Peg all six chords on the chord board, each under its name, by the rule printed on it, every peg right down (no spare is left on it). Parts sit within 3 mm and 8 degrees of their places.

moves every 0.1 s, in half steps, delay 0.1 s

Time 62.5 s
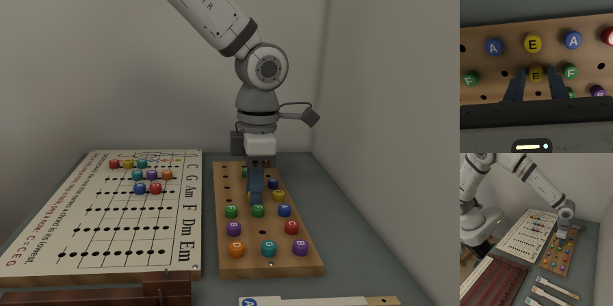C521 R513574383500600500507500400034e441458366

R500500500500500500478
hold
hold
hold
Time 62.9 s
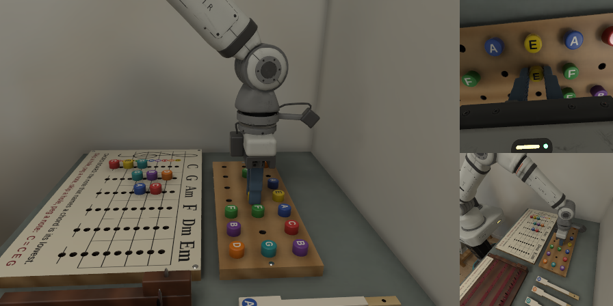C521 R513574384500600500507500400022e441458366

R500496500
R500484500
R500470500
R490456501
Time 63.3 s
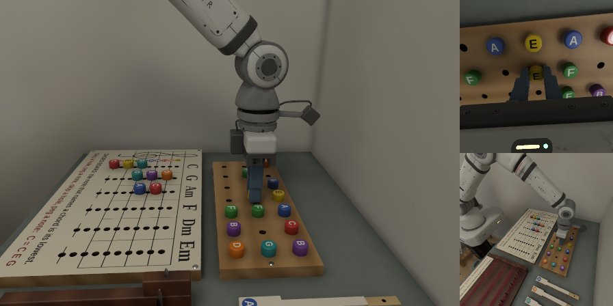C521 R513572384500600500507500400021e441457366

R476452504
R443462509
R415480513
R396494516
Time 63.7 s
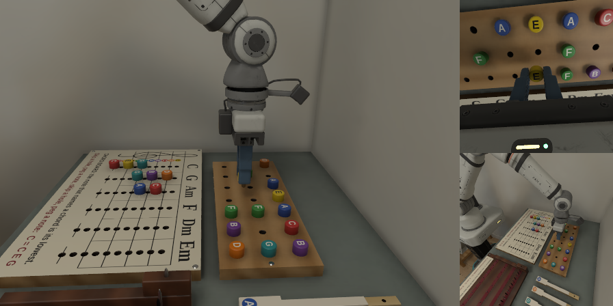C521 R506564385500600500507500400021e435451366

R394498518
R394500518
R398502518
R419514514
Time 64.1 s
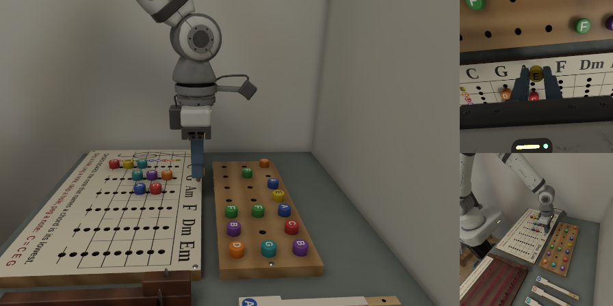C521 R485564388501600500507500400021e423441367

R447528508
R476532504
R490526501
R498514500
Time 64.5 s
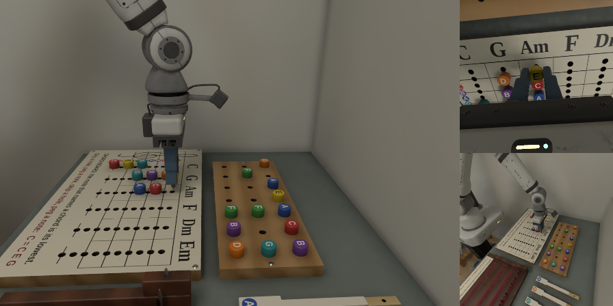C521 R475569390500600500507500400021e419438369

R500506500
hold
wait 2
R500502500
R500504500
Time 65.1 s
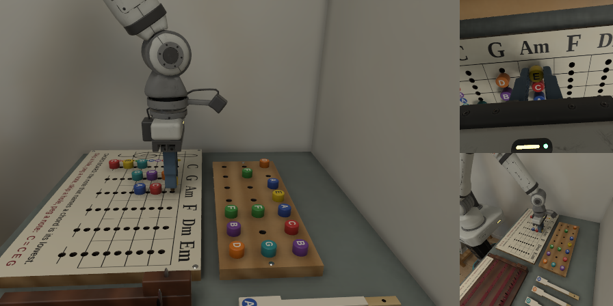C521 R475570390500600500507500400021e420439369

R500508500
R500510500
R500512500
R500514500
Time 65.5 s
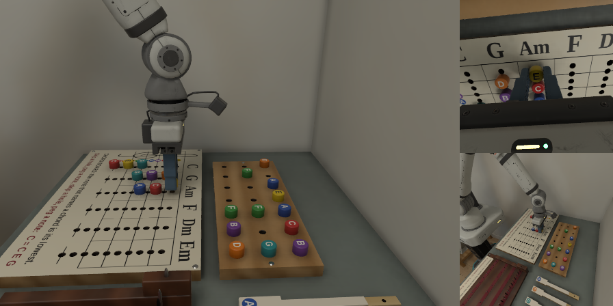C521 R475572390500600500507500400021e421440369

R500512500
R500510500
R500506500
hold
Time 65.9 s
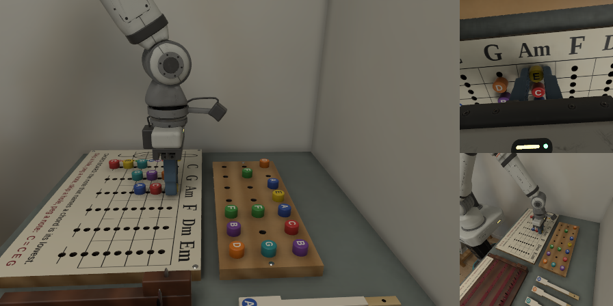C521 R475574390500600500507500400021e423441370

hold
R500500500
hold
hold
hold
R500500500500500500513
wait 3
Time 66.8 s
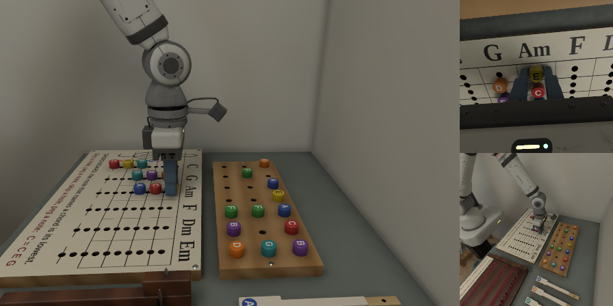C521 R475574390500600500507500400028e423441370

hold
hold
R500494500
R500480500
R506466494
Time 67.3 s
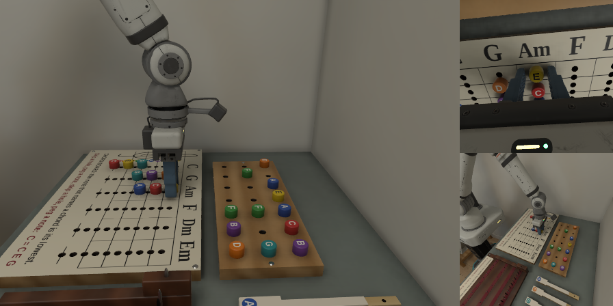C521 R475574390500600500507500400034e423441370

R519460485
R538468471
R560482457
R576494448
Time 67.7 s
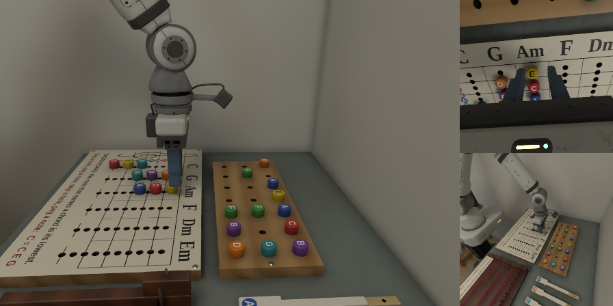C521 R478567387500600500507500400034e420439367

R583500444
R579502446
R568500451
R555504460
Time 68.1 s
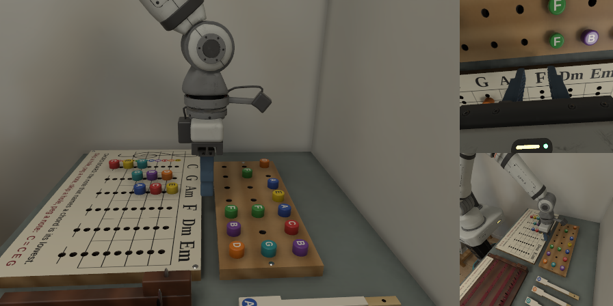C521 R494566377500600501507501400034e428443362

R538514473
R521522484
R509514493
R502504498
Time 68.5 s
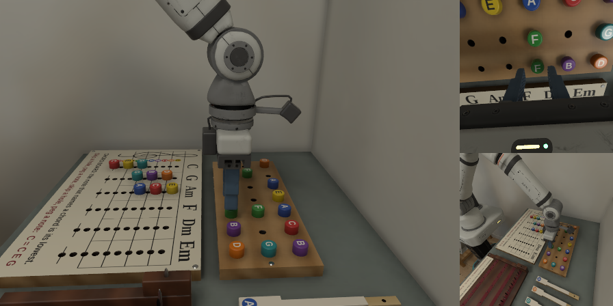C521 R502569370500600500507500400034e434448359

hold
hold
R500512502
R500524502
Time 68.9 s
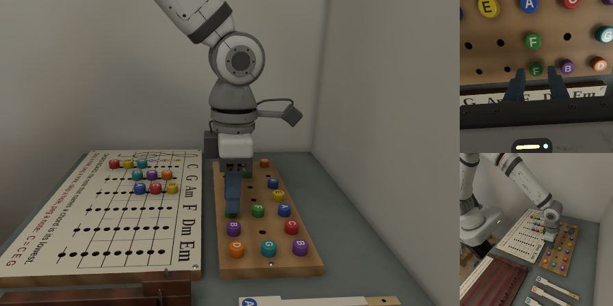C521 R503570370500600500507500400034e434449359

R500526500
R500516500
R500506500
R500502500
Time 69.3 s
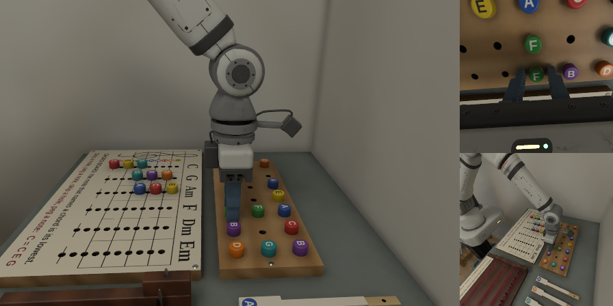C521 R503574370500600500507500400034e436451359

hold
R500500500500500500478
hold
hold
hold
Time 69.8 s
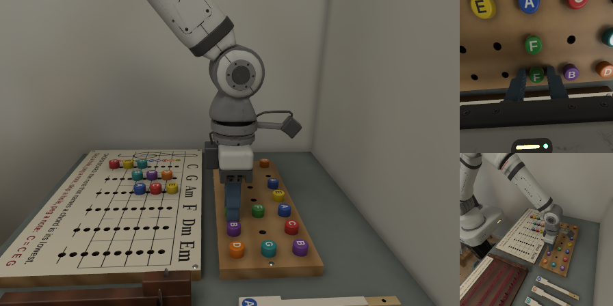C521 R503574370500600500507500400027e437451359

hold
hold
R500490500
R500476500
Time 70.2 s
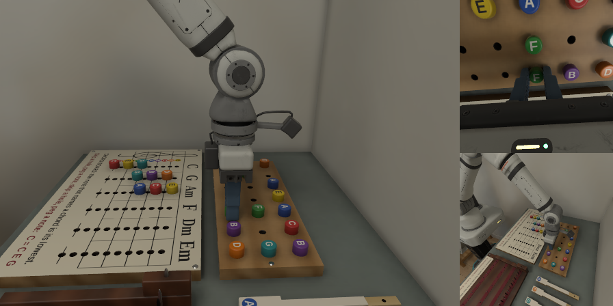C521 R503574370500600500507500400021e437451359

R494462500
R484452501
R458456503
R427470504
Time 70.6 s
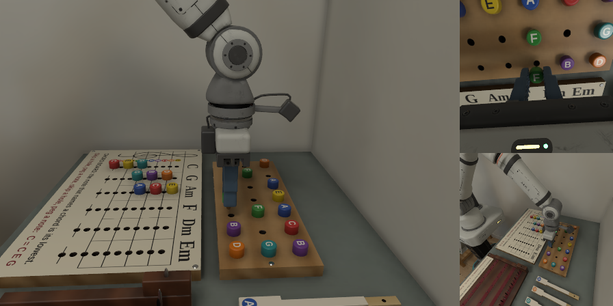C521 R501566370500600500507500400021e433447359

R403488506
R395496506
R393500505
R393500507
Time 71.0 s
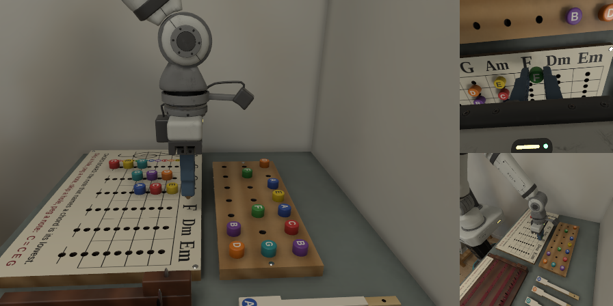C521 R482564372501600500507500400021e422438359

R393500507
R393498507
R407506505
R432520503
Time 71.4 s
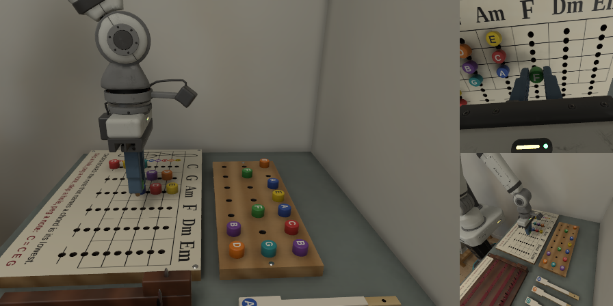C521 R461564373501600500507500400021e410431359

R460530503
R482532501
R494522502
R500510500
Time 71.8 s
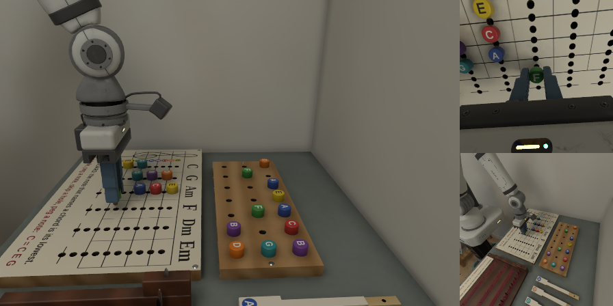C521 R454570374500600500507500400021e408430360

hold
hold
R500502500
R500506500
R500512500
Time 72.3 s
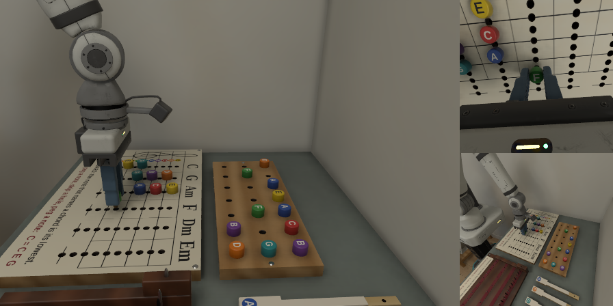C521 R454570374500600500507500400021e409431361

R500512500
R500512500
R500512500
R500512500
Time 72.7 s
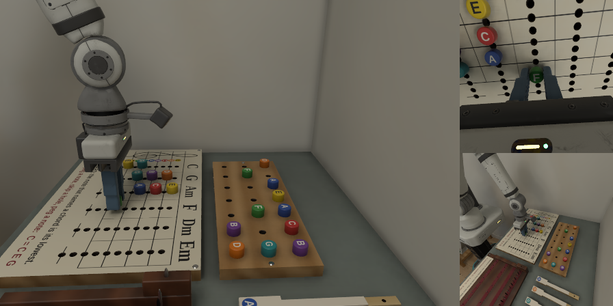C521 R454573374500600500507500400021e412432361

R500512500
R500506500
hold
hold
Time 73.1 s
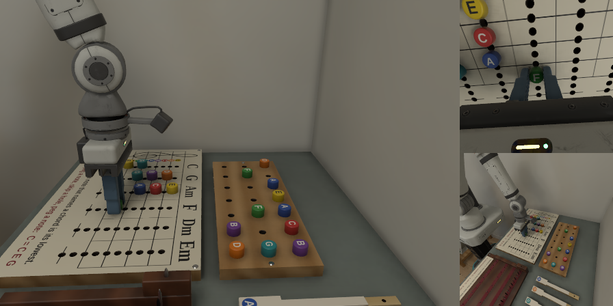C521 R454574374500600500507500400021e413433362

R500500500
hold
hold
hold
R500500500500500500513
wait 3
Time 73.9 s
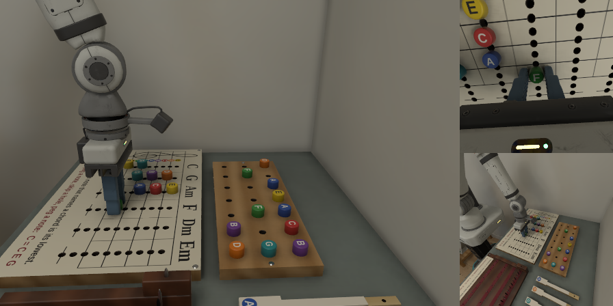C521 R454574374500600500507500400029e413433362

R500498500
R500486500
R502470500
R518460499
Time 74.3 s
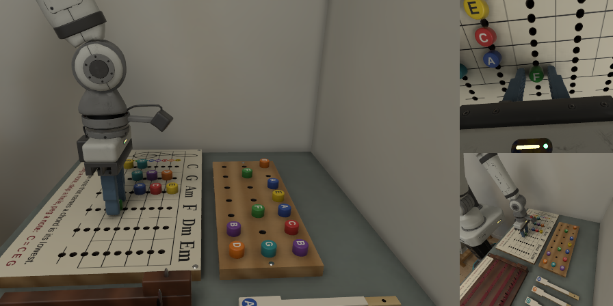C521 R454573374500600500507500400034e412433362

R540460499
R572474498
R596490498
R611500497
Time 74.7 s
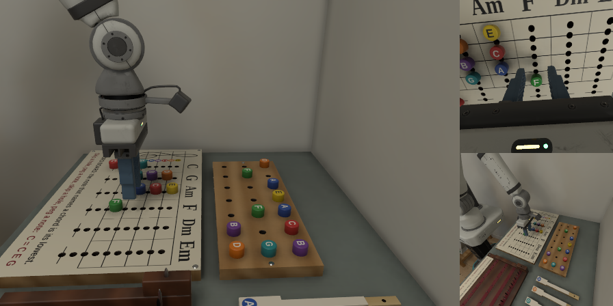C521 R464566374500600500507500400034e410431360

R612502499
R611500497
R610500499
R613500497
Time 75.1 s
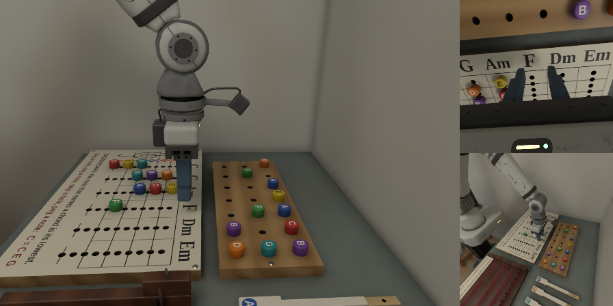C521 R486566373500600500507500400034e422439360

R613500497
R613500497
R610500499
R600502498
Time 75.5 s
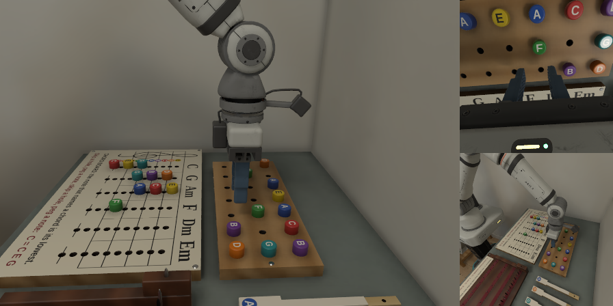C521 R508566372500600500507500400034e435449360

R584502499
R558510499
R536520501
R516518499
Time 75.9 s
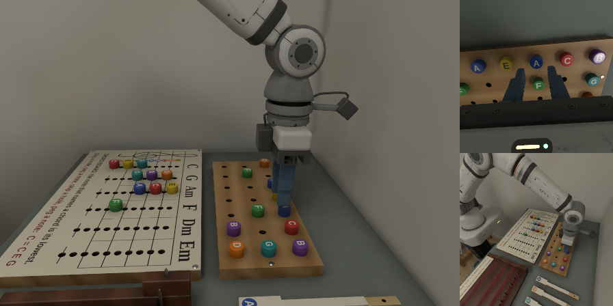C521 R524568372500600500507500400034e444460360

R506508500
hold
hold
hold
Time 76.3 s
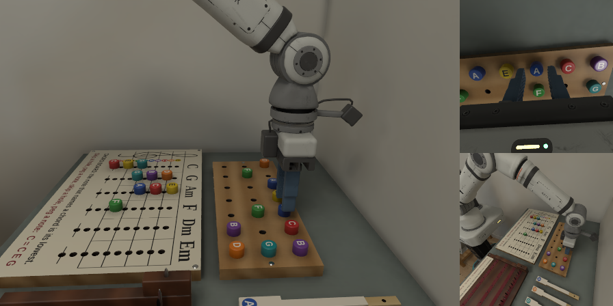C521 R525569372500600500507500400034e446463360

R500512500
R500524500
R500526498
R500516498
hold
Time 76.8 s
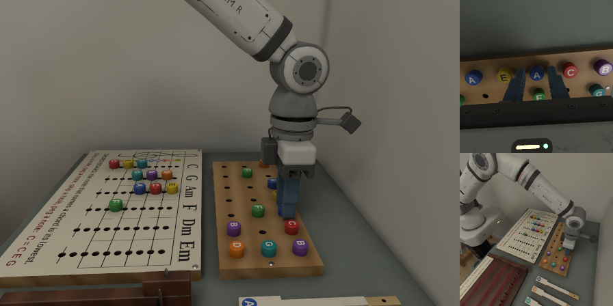C521 R525573372500600500507500400034e447464360

hold
hold
R500500500500500500478
hold
hold
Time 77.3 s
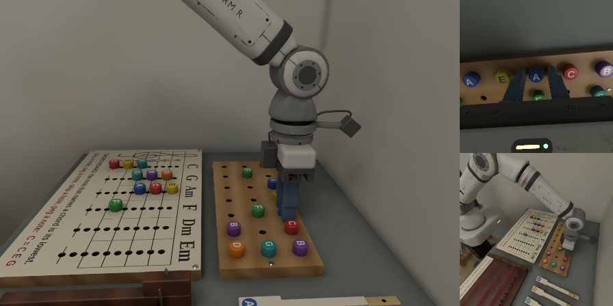C521 R525574372500600500507500400034e448465360

hold
hold
hold
R498492500
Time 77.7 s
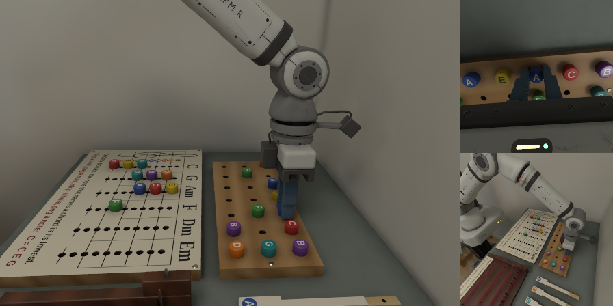C521 R525574372500600500507500400021e448465360

R500478500
R494460502
R482448501
R454454502
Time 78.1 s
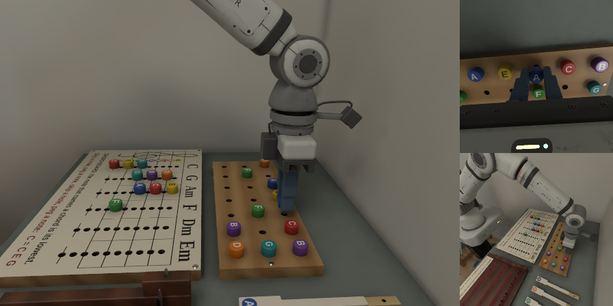C521 R525569372500600500507500400021e446463360

R422472502
R395490504
R385496503
R385498505
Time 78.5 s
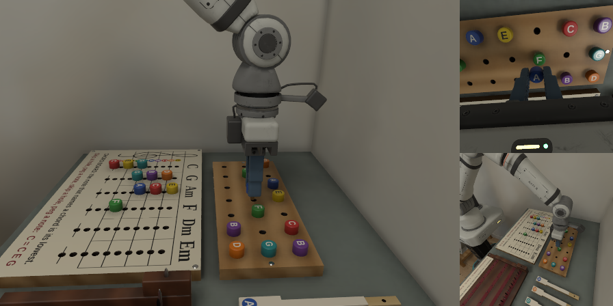C521 R508564373501600500507500400021e437451360

R385498503
R385500503
R385500503
R387498505
